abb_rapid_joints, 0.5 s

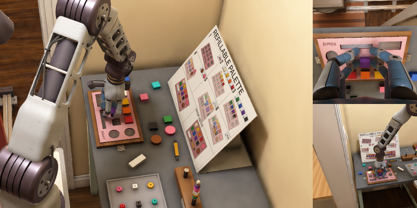R joints -53 42 112 13 31 -48, 553 414 38, -14 1 -99, 0 100 1, 22, tips 18 -19 146, 18 19 146, -18 20 147, -18 -20 146. Torso joints 416. Base. Camera 373 -773 1401, 19 65 -74, 98 -21 6
MoveAbsJ [-53.3,41.6,112.0,12.6,31.4,-47.5], vmax, fine, tool0;
g_MoveTo 21.8;
Set_thumb [18.4,-19.3,146.3];
Set_index [18.4,18.5,146.3];
Set_middle [-18.4,20.0,146.6];
Set_ring [-18.4,-20.1,146.5];
Set_torso [415.8];
Set_base [0.0,0.0,0.0];

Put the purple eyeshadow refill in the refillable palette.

MoveAbsJ [-53.0,42.0,111.6,12.5,31.4,-47.8], vmax, fine, tool0;
g_MoveTo 35.0;
Set_thumb [18.4,-25.3,146.3];
Set_index [18.4,25.5,146.3];
Set_middle [-18.4,21.0,145.7];
Set_ring [-18.4,-21.2,145.5];
Set_base [0.0,-0.1,0.0];
